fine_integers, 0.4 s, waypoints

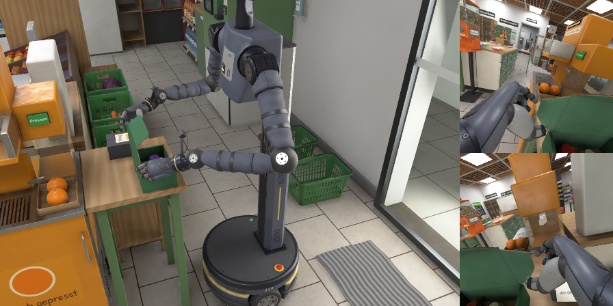R 528 -173 158, 35 76 -55, 94 -28 21, 31, tips 15 15 124, 15 79 125, 7 43 74, -10 40 66, -21 40 59. L 515 174 161, 39 -73 -56, -92 -33 -21, 31, tips 15 -15 124, 15 -78 126, 6 -43 74, -10 -40 66, -21 -39 59. Base. Camera 620 1450 1017, -28 -80 -54, -94 33 -1
52818,-17331,15798,-18858,-15730,-11935,3071,1509,1534,12441,1514,7874,12542,656,4338,7407,-992,4023,6580,-2113,3952,5943,51529,17427,16102,19509,-15410,12121,3081,1512,-1500,12413,1502,-7820,12556,598,-4342,7389,-977,-4002,6639,-2070,-3895,5946,0,0,0

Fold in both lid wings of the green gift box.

51657,-14278,15851,-18892,-15657,-11930,3052,1503,1567,12438,1516,7909,12542,657,4362,7343,-998,4016,6559,-2084,3956,5949,50810,14363,15703,19469,-15217,12109,3056,1517,-1492,12414,1500,-7774,12551,595,-4350,7391,-999,-4062,6593,-2037,-3898,5935,-1,0,-1
